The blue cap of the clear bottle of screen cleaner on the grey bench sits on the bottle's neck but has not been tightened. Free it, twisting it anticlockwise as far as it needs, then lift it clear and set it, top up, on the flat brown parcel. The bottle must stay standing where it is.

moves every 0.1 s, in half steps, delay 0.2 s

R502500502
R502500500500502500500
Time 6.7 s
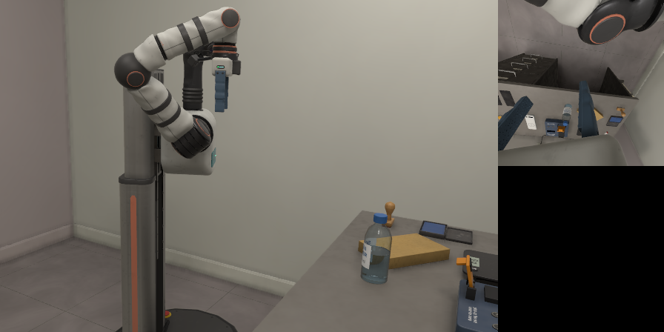C512 R483520536500600500503500600096e429498516

R508498494500506496500
R517494479500514488500
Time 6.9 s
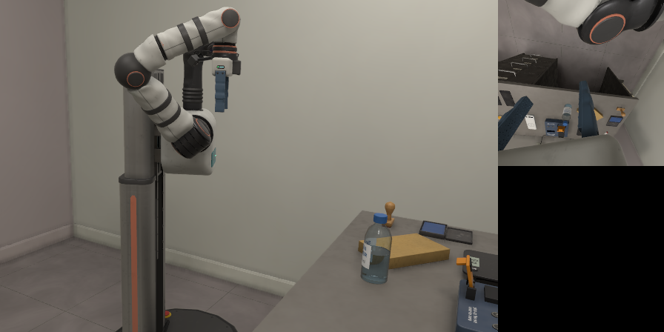C512 R483520536500600500503500600096e430498516

R529490463499526480500
R540488449503538472500
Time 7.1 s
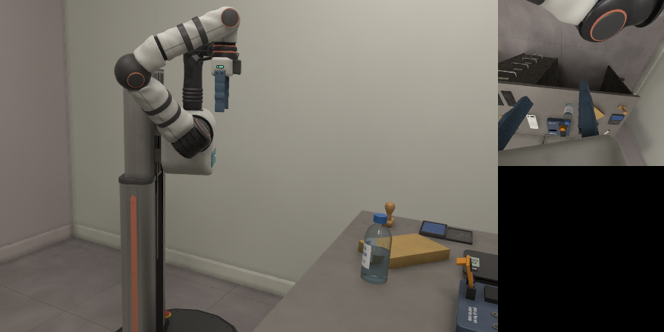C512 R485520534504600500508500600096e430500514

R550484434507548466500
R559482418513558462500
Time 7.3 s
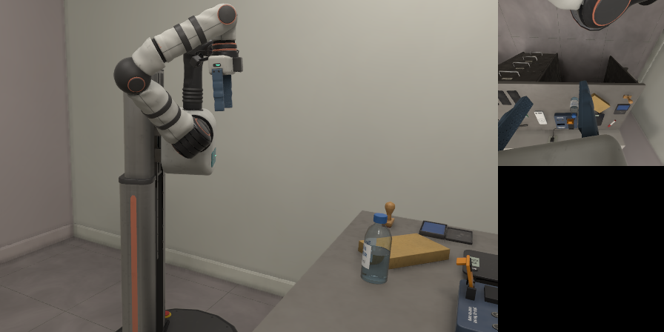C512 R489518528515599500522497598096e431503510

R569480406521570457500
R576482393529580457500
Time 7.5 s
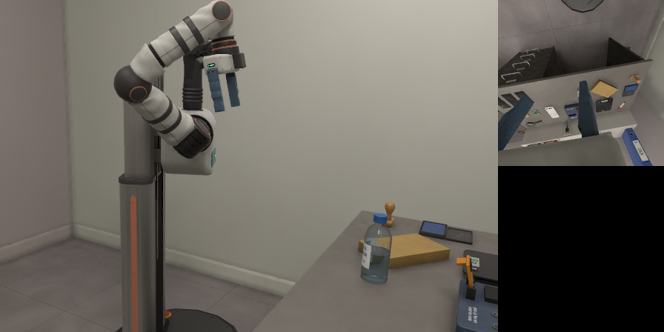C512 R495516519529596500541488590096e433509504

R582488381539586459500
R588498375549590460500
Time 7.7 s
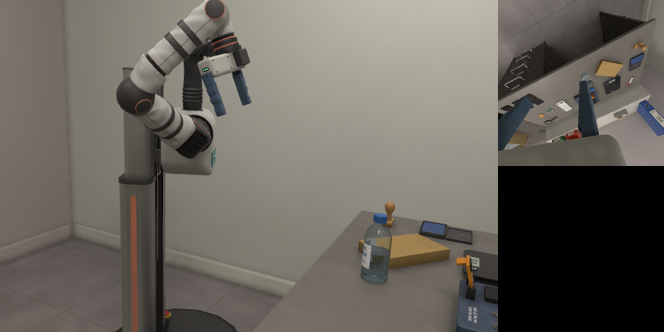C512 R502515507544590499562470573096e437515499

R594510375559594464500
R600526380565594472500
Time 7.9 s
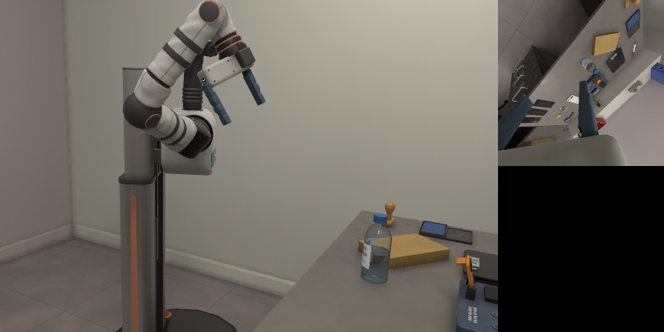C512 R511514493557582499575449542096e444524493

R606544390571592480500e591566483
R611562406574590487500e600560493
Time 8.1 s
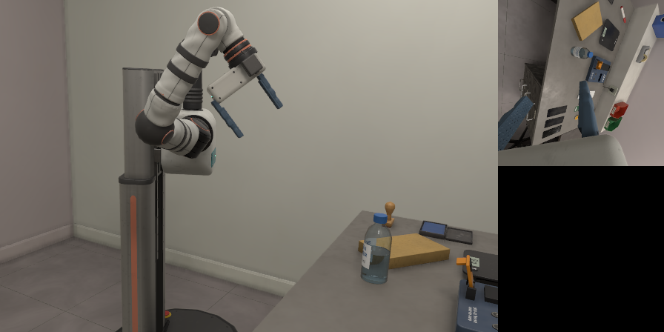C512 R524518476567574497574433489096e453531490

R614576430572584495500
R614584454568578502500
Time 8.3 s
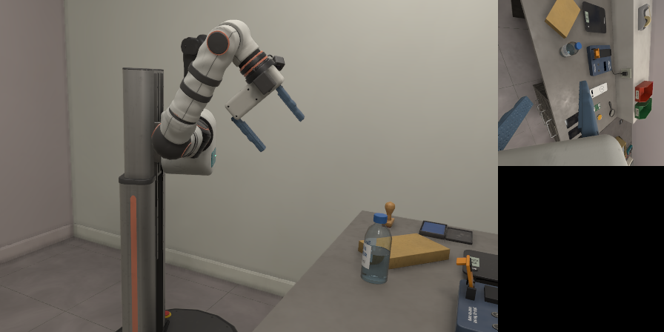C512 R533524468568573496565437457096e463538488

R611586478560570508500
R604586500552562512500
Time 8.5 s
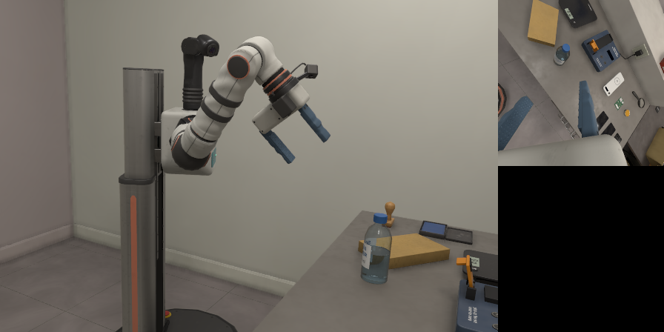C512 R546533463567574496547453426096e474543490

R593580517545554514500
R581570529537548517500
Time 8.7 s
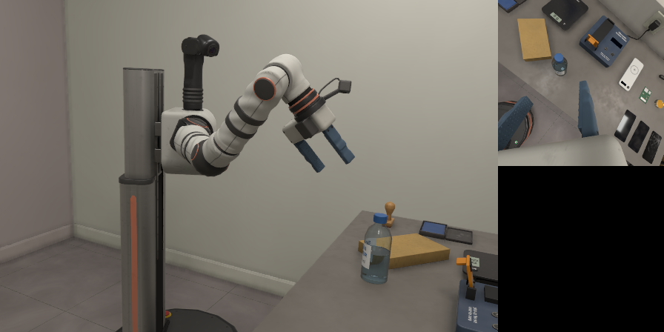C512 R557543462563578497529472409096e484545493

R567558536527540515500
R551546536518530513500
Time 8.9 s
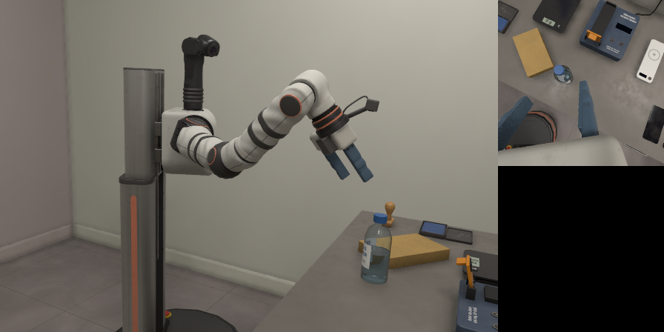C512 R567551465557582498513488402096e492546497

R537534531512522510500
R523522521508514506500
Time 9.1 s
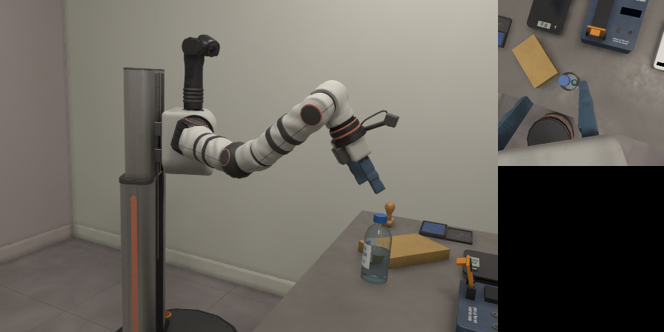C512 R573556468553585498502496400096e498547500

R510508512504508502500
hold
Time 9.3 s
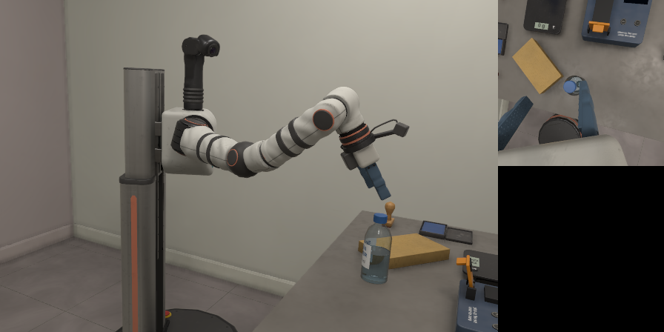C512 R576560471550587497495500400096e500547502

R498498504
hold
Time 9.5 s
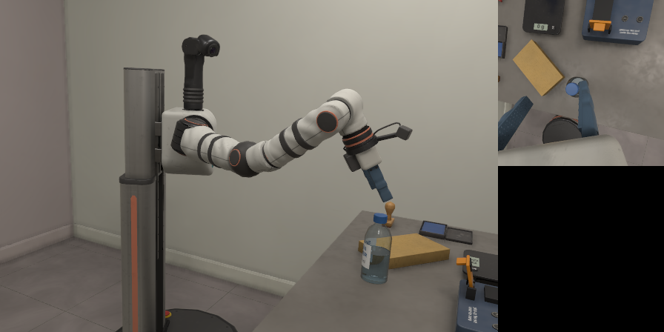C512 R576559471550587497494500400096e500547503

hold
hold
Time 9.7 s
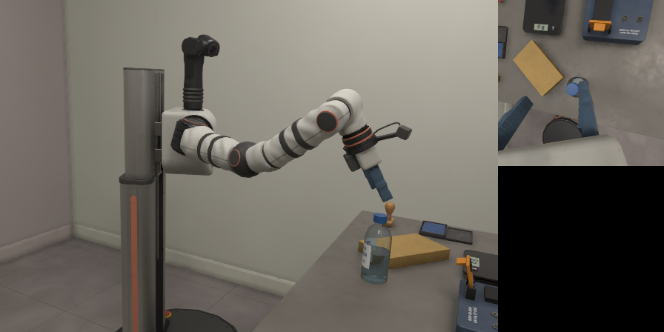C512 R576560471550586497494500400096e500547502

hold
R496496504
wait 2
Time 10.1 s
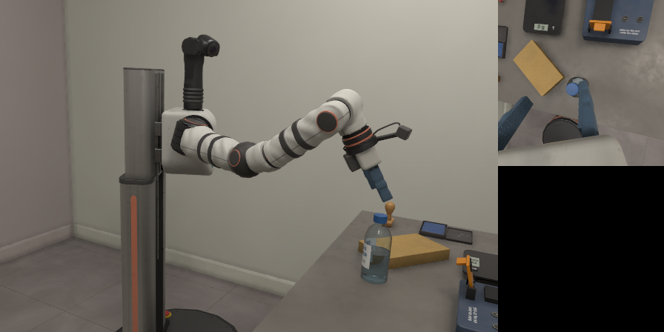C512 R576559471550586497494500400096e500547502

hold
R502522510500498502460
R505546518
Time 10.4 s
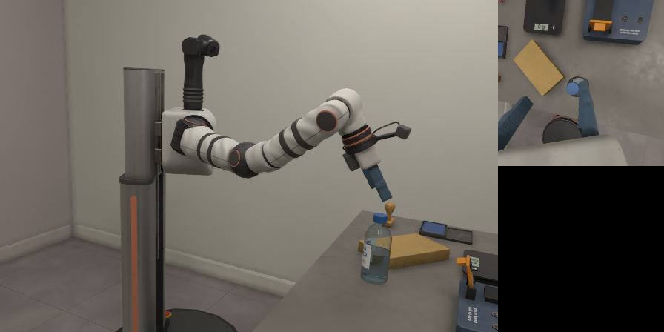C512 R576559471550586497494500400096e500547502

R504550514
R498540506
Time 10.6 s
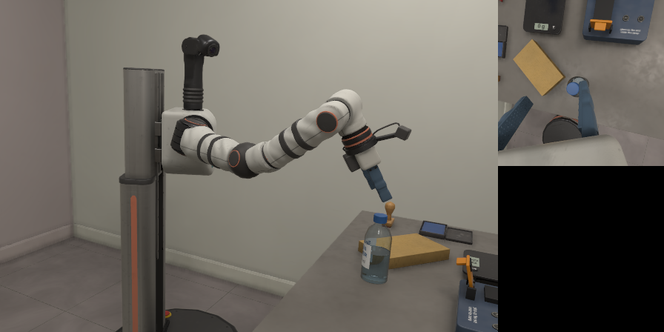C512 R577563472549587498495500400096e500550502

R496526506
R496518508500500500485
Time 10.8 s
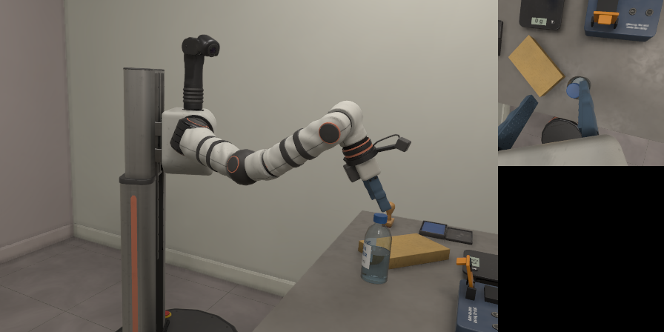C512 R577568473549587498495500400059e498554502

R498510508
R498506506
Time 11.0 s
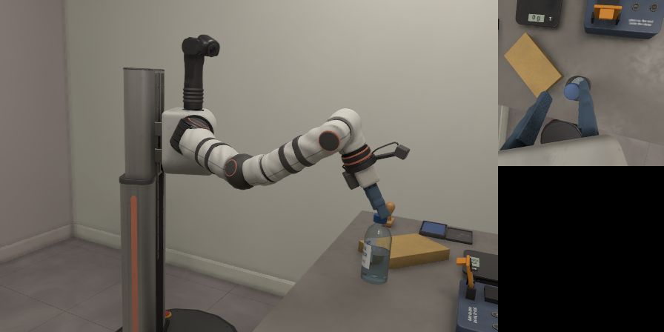C512 R577571474549587498495500400051e498555502

hold
R498498504
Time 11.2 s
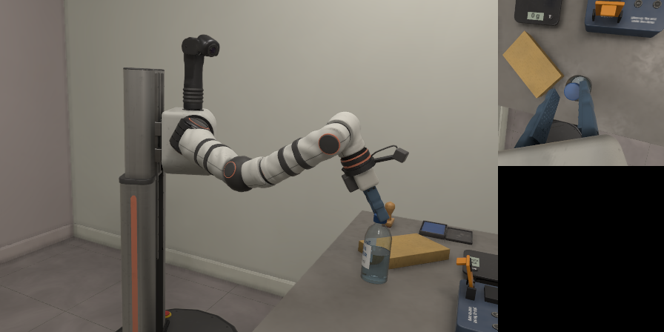C512 R577572474549587497495500400041e497556502

R498498504500500500480
hold
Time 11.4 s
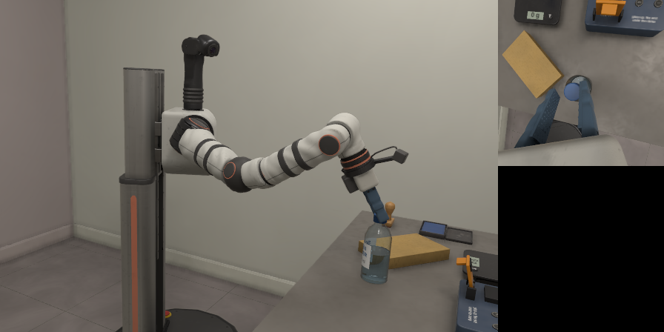C512 R577572475549587497495500400041e497556502

hold
hold
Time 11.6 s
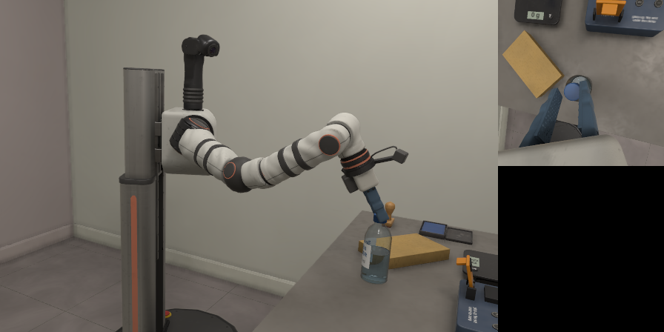C512 R577572475549587497495500400028e497556502

R498498502500500500492
hold
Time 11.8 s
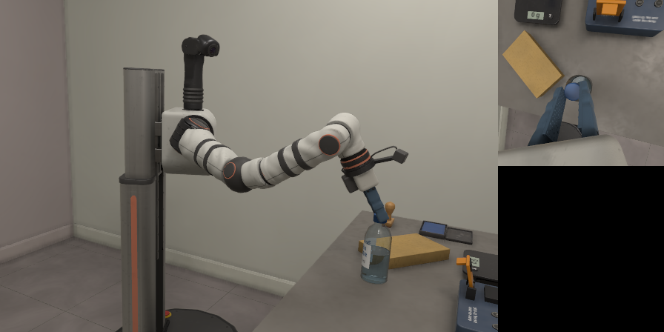C512 R577572475549587498495500400028e497556502

hold
R498500502500506500500
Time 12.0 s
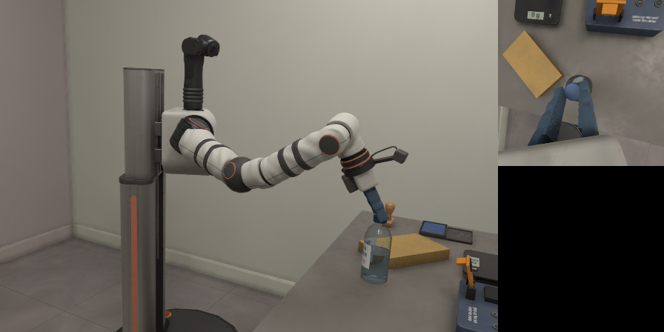C512 R577572475549587498495500400028e497556502

R498504502500512500500
R496504502500520500500
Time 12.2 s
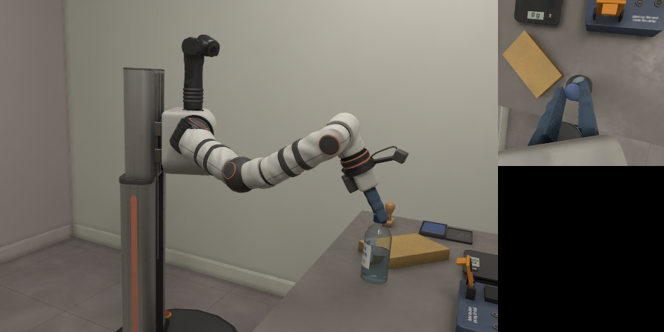C512 R577572475549587497494500400028e497556502

R496504500500528500500
R496504500500532500500
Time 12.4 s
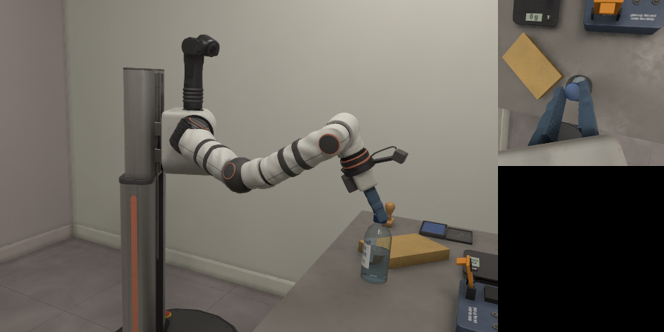C512 R577572475549587495489500401028e497557501

R496504502498530500500
R498504502498512500500
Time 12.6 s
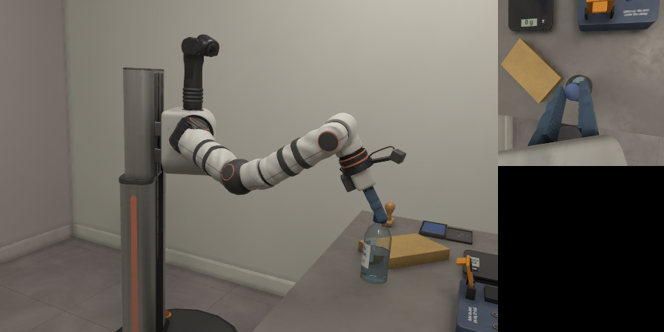C512 R576572475548587489477500403028e496558501

R500504502500490500500
R504506500500474500500
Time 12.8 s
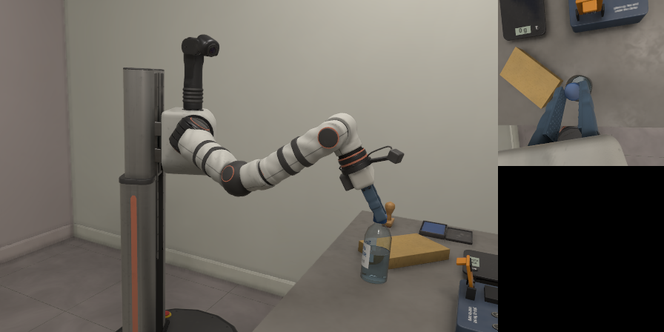C512 R576572475547587484468500405028e496559502

R504506500500464502500
R504504502500462502500
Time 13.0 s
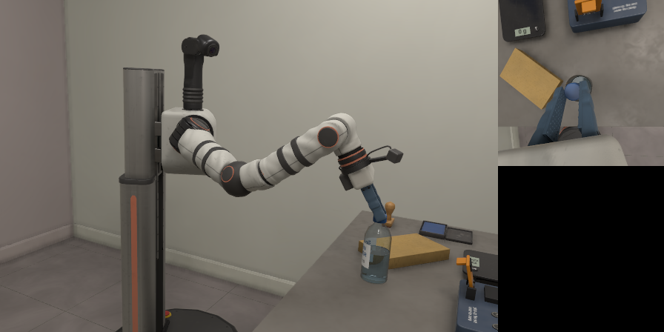C512 R576572475549587487474500403028e496558501

R504504502498462500500
R504504504498462500500
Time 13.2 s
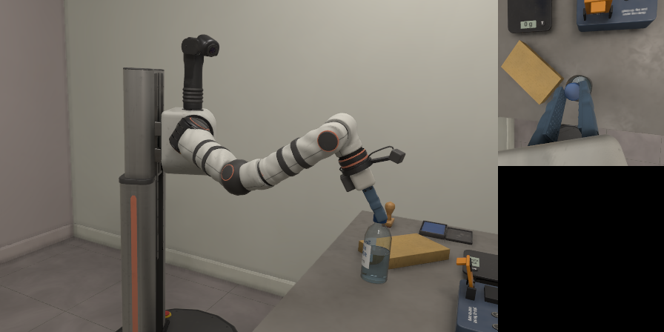C512 R577572475550587495488501401028e497557501

R504502502500462502500
R504496502500466502500
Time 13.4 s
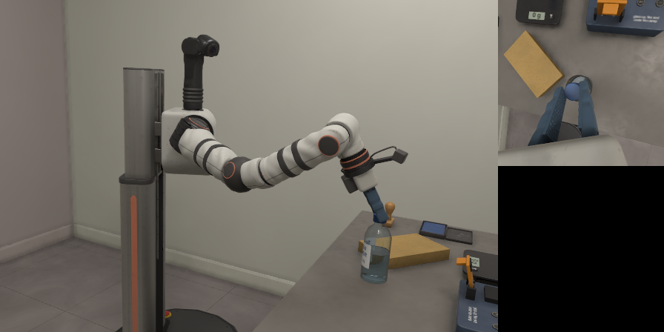C512 R577572475550587502503500400028e498555502

R502490504498472500500
R502480504498480498500
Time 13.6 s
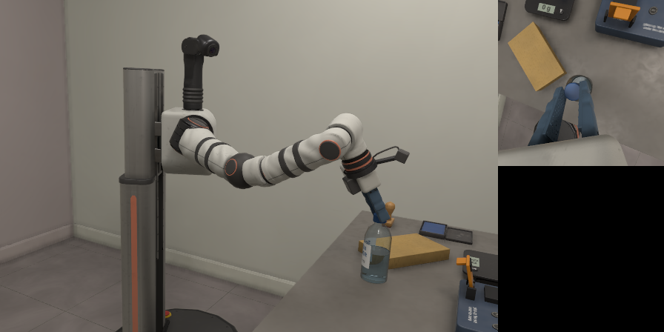C512 R578572475548587510519501402028e500551503

R500472504500488500500
R498476504
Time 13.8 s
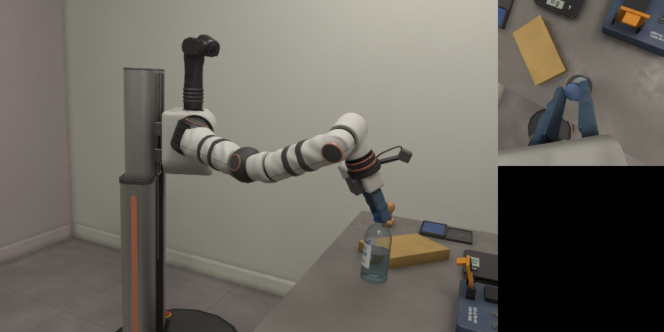C512 R578571475548587513526500403028e501548503

R496482504
hold
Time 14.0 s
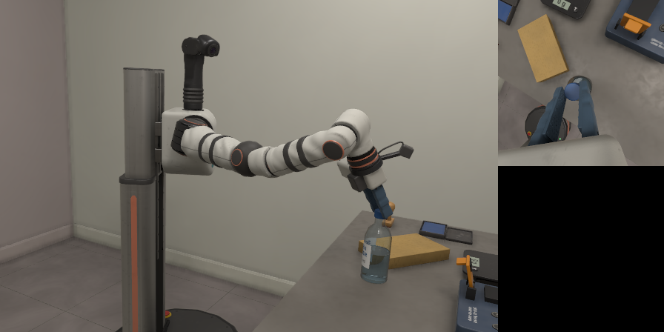C512 R578568475547587515529501404028e502544504

hold
R498498502
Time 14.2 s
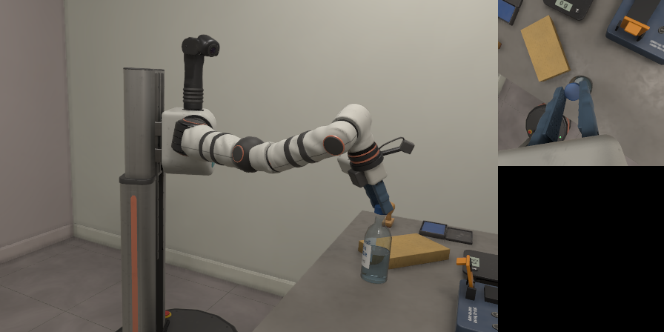C512 R578567476547587515529501404028e502544504

hold
R500498504
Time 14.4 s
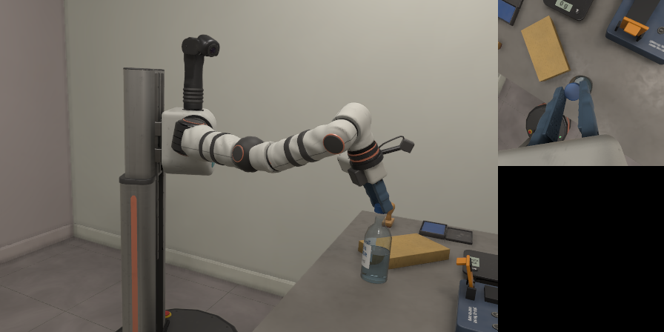C512 R578567475547587515529501404028e502544504

R506492514
R517486527500504498500
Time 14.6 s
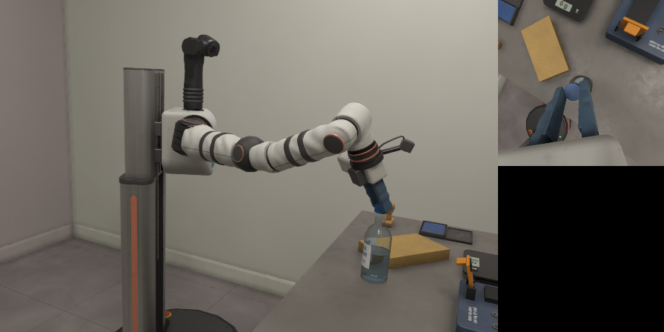C512 R578567475547587515529501404028e502544504

R532486547498508498500
R544492562498508500500
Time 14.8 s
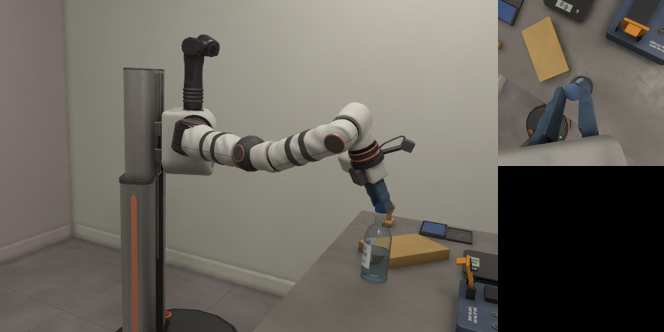C512 R581565478548587514528501404028e504544505

R555506574500508500500
R559518580500510498500
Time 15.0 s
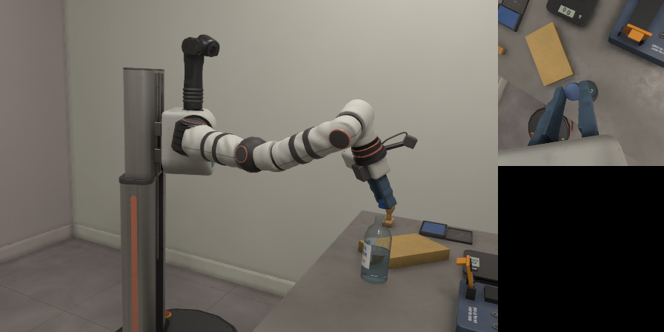C512 R584565483548587512525500403028e507545508

R557534578500510498500
R555548574500508498500
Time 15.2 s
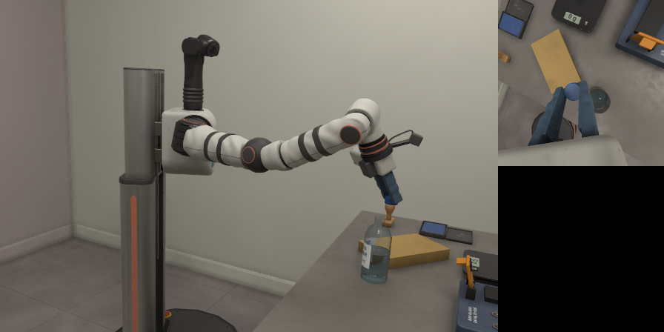C512 R591566491548587511522500402028e510547512

R548564568500506498500
R542574559500506498500
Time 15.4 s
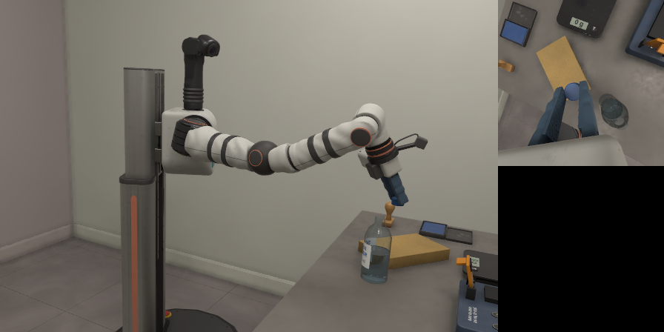C512 R597570499549587509518500402028e514550517

R532580543500506498500
R521580531
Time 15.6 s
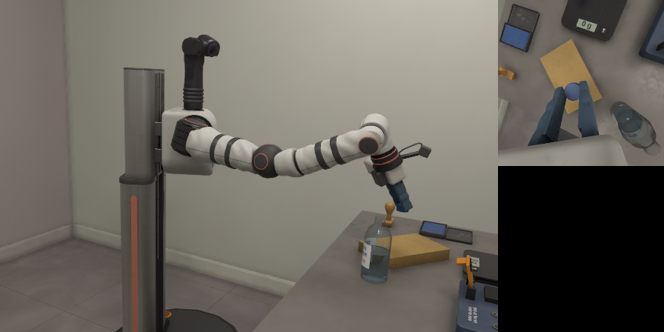C512 R603578506549587507516499401028e516553521

R513570520500502500500
R506556512500502500500
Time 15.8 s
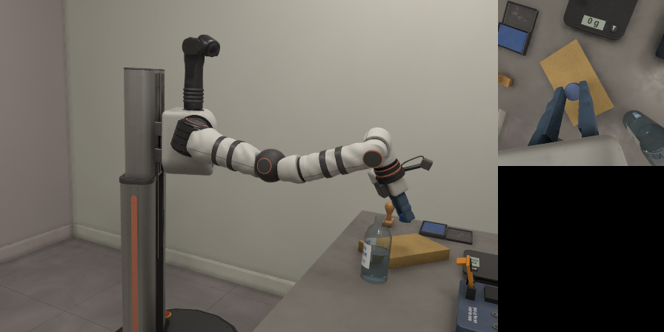C512 R606587510550587506514499401028e516556523

R500540506
R498528502
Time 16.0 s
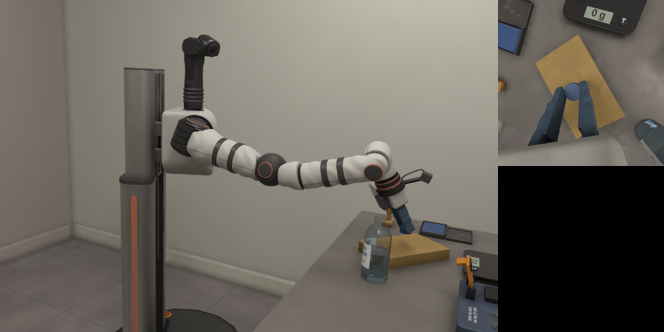C512 R608594512550587506513499401028e516558524

R498516502
R498510502
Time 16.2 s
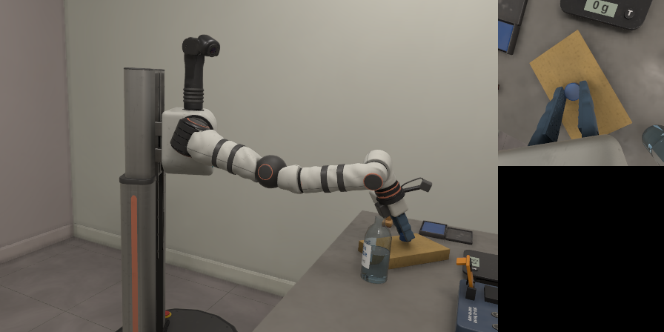C512 R608598512550587506513499401028e516559524

hold
hold
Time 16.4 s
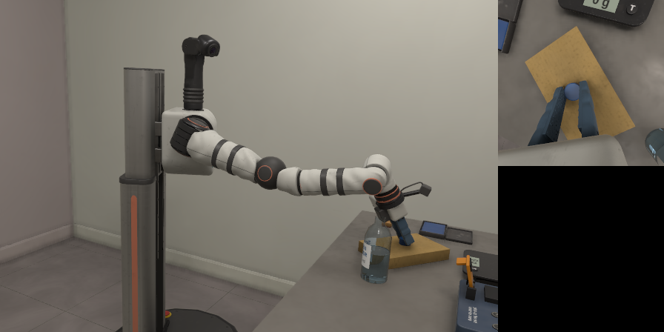C512 R608600512550586506513499401028e516560524

R498500502
R498498502500500500514
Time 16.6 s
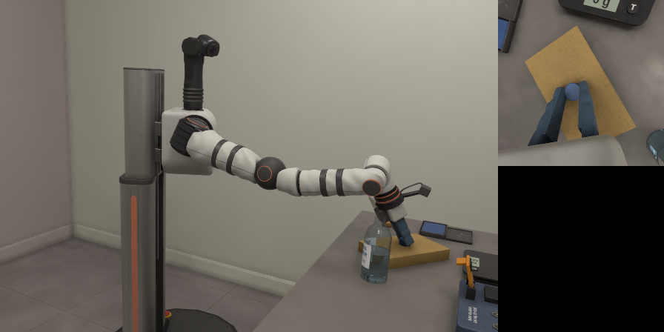C512 R608600512550586506513500401028e516560524

hold
hold
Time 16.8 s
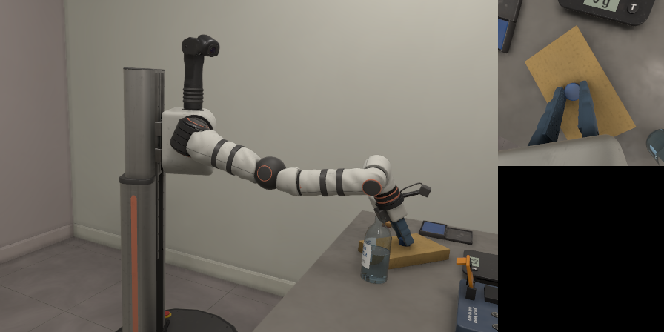C512 R608600512550586506513500401028e516560524

hold
hold
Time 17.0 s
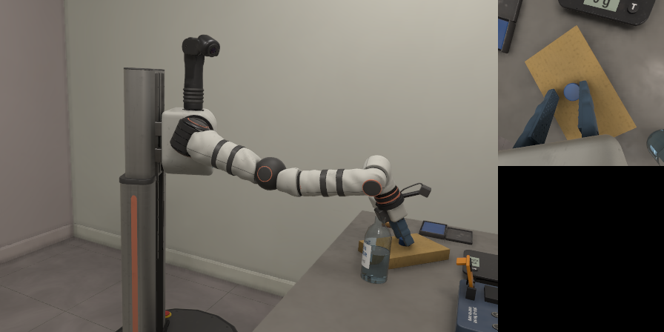C512 R608600512550586506513500401042e516560524

R498492498
R498484494500500500514
R496464494
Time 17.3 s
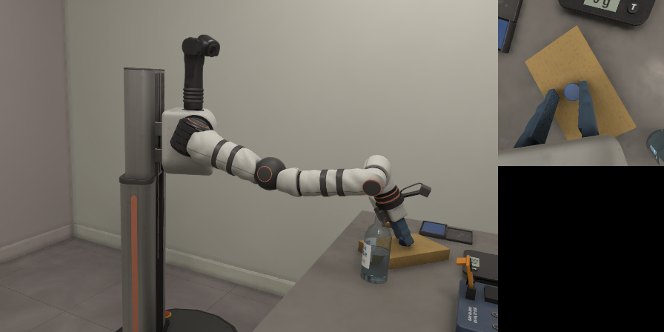C512 R608600512550586506513500401042e516560524

R492446496
R486436500
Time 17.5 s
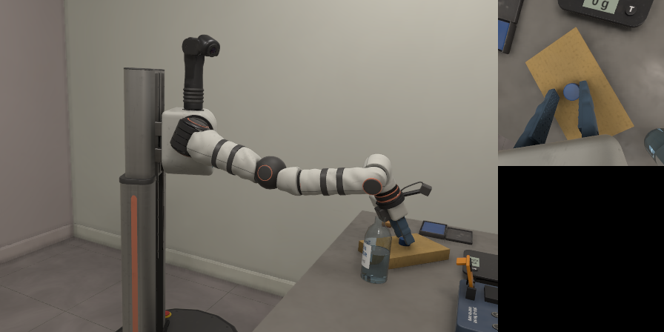C512 R608598511550587506513500401047e516558524

R482434503
R482446505
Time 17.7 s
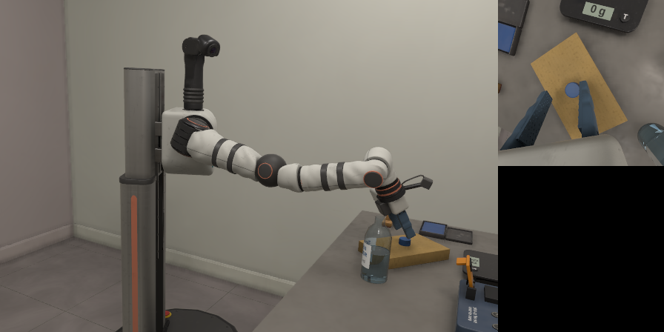C512 R607589511550586506513500401056e516557523

R484464507
R490482504
